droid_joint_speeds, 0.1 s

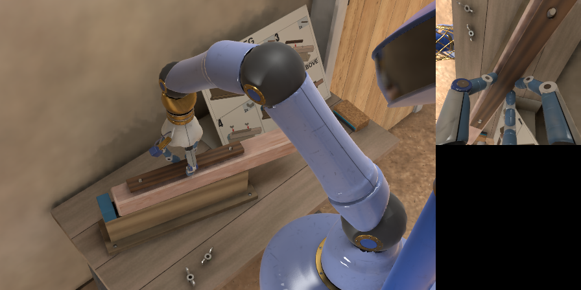R joints -26 32 -25 104 20 50 11, 505 61 185, -4 3 -100, 94 -35 -5, 29, tips 0 -29 147, 14 13 143, -14 13 143. Torso joints 584. Base. Camera -108 540 1153, 47 -45 -76, -70 -71 -1

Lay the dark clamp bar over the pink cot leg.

[0.02, 0.04, 0.02, 0.01, 0.02, -0.05, -0.02, 0.90, 0.000, 0.000, 0.000, 0.000, 0.000, 0.000, 0.000, 0.000, 0.000, 0.000, 0.000, 0.000, 0.00]
